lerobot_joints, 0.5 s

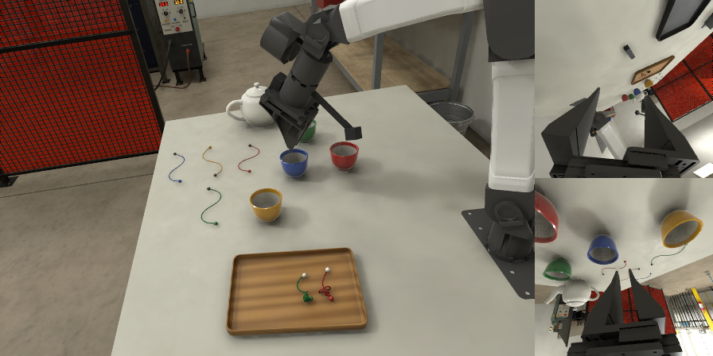R joints -35 11 96 43 88 -2, 394 -532 116, 43 -26 -87, 53 85 0, 17. L joints 64 -30 145 14 89 -48, 220 37 108, 33 -71 -63, 81 -13 57, 75. Camera 433 119 510, 3 -81 -59, -99 4 -11
{"right_j1.pos": -35.2, "right_j2.pos": 11.1, "right_j3.pos": 96.1, "right_j4.pos": 42.9, "right_j5.pos": 88.3, "right_j6.pos": -2.5, "right_grip.pos": 23, "left_j1.pos": 64.4, "left_j2.pos": -30.4, "left_j3.pos": 145.2, "left_j4.pos": 13.9, "left_j5.pos": 89.4, "left_j6.pos": -47.8, "left_grip.pos": 100}

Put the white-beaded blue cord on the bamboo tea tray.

{"right_j1.pos": -40.3, "right_j2.pos": 24.2, "right_j3.pos": 77.1, "right_j4.pos": 55.2, "right_j5.pos": 89.8, "right_j6.pos": -0.7, "right_grip.pos": 23, "left_j1.pos": 64.4, "left_j2.pos": -30.4, "left_j3.pos": 145.2, "left_j4.pos": 13.9, "left_j5.pos": 89.4, "left_j6.pos": -47.8, "left_grip.pos": 100}
